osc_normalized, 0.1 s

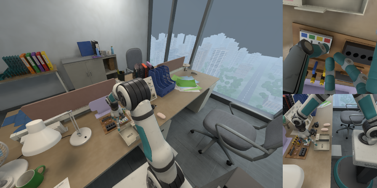R 596 24 851, 3 -10 -99, 62 78 -6, 15, tips 0 -16 146, 113 -36 129, 9 12 146, -9 12 147, -112 -36 130. Base. Camera 17 141 1550, 68 -42 -60, -52 -85 0

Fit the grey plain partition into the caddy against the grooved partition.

[0.111, 0.083, 0.001, -0.014, -0.015, -0.177, 0.82, 0.000, 0.000, 0.000, 0.000, 0.000, 0.000, 0.000, 0.000, 0.000, 0.000, 0.000, 0.000, 0.000, 0.000, 0.000, 0.000, 0.000, 0.000]
